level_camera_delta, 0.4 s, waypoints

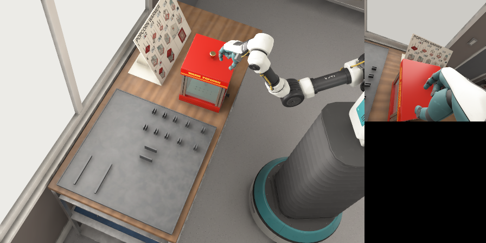R 284 1230 1034, -9 100 -3, -66 -4 75, 26, tips 16 19 124, 15 76 125, 6 43 74, -10 40 66, -22 39 59. Base. Camera 1583, 7 86 51, 100 -8 0

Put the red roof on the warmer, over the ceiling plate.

done
